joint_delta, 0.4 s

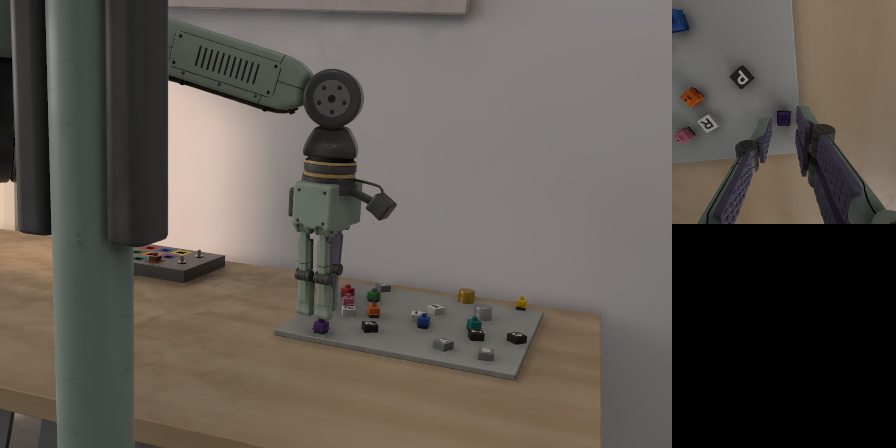R joints -47 106 96 125 80 76 23, 606 -103 772, 0 0 -100, -99 16 0, 25. Torso joints 582. Base. Camera -241 -390 1027, 94 30 -18, 32 -95 6

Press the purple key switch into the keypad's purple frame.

R501495508501508495503500 B500500500
